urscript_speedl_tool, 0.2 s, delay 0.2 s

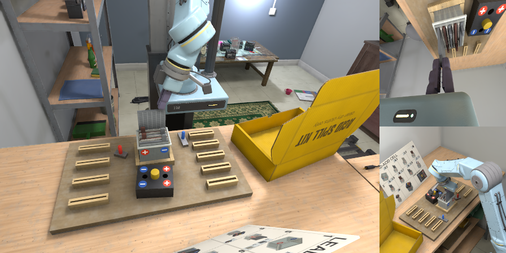R -46 320 478, -33 94 -8, 25 0 -97, 4. Camera 513, 5 63 77, 100 -8 0

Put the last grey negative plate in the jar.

speedl(in_tool([0.038, 0.001, 0.111, 0.00, 0.00, 0.00]), a=5)
rq_move(255)
